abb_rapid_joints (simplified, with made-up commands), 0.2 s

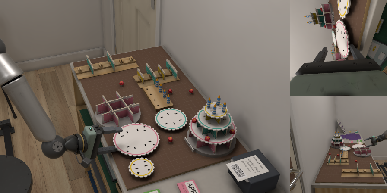R joints 65 68 3 74 93 62 130, 532 -525 63, 95 11 -29, -29 -3 -96, 76. Torso joints 532. Base. Camera 274 -1447 1004, 29 73 -62, 93 -36 1
MoveAbsJ [64.9,68.1,3.1,74.0,92.9,62.5,129.8], v10, fine, tool0;
g_MoveTo 76.1;
Set_torso [531.6];
Set_base [0.0,0.0,0.0];

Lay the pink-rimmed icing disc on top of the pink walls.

MoveAbsJ [64.0,68.8,3.4,72.7,93.2,61.4,130.2], v80, fine, tool0;
